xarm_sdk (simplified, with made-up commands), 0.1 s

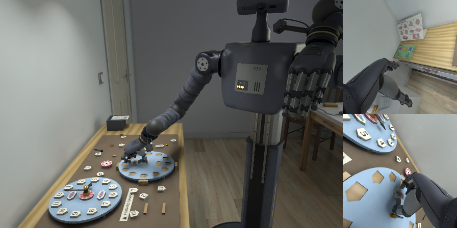R 403 -404 47, -22 -19 -96, 66 -75 0, 18, tips 18 24 107, 17 70 108, 6 44 63, -10 43 56, -22 41 51. L 476 268 456, 0 0 -100, -100 0 0, 96, tips 15 12 123, 21 -106 124, 4 -106 125, -12 -107 122, -28 -104 102. Base. Camera 1042 403 607, -71 -64 -30, -66 75 -2
right.set_servo_cartesian([403.4, -404.5, 46.7, -180.0, 16.7, 41.6])
right.set_gripper_position(158)
right.move_thumb(17.6, 24.1, 106.8)
right.move_index(16.9, 69.6, 107.7)
right.move_middle(6.1, 44.5, 63.1)
right.move_ring(-10.0, 43.1, 56.0)
right.move_little(-22.0, 41.5, 51.1)
left.set_servo_cartesian([475.6, 268.2, 455.7, 180.0, 0.0, -90.0])
left.set_gripper_position(850)
left.move_thumb(15.1, 12.0, 123.1)
left.move_index(21.1, -105.7, 124.2)
left.move_middle(4.0, -106.2, 125.3)
left.move_ring(-12.5, -106.9, 121.5)
left.move_little(-28.1, -104.4, 102.2)
base.move(0.0, 0.0, 0.0)

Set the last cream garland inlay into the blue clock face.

right.set_servo_cartesian([401.4, -405.4, 68.6, -180.0, 16.7, 41.1])
right.set_gripper_position(139)
right.move_thumb(16.6, 25.1, 106.8)
right.move_index(16.7, 69.2, 107.7)
right.move_middle(6.1, 42.5, 71.1)
right.move_ring(-10.0, 41.1, 60.0)
right.move_little(-21.0, 38.5, 55.1)
left.set_servo_cartesian([475.5, 268.1, 455.8, 180.0, 0.0, -90.0])
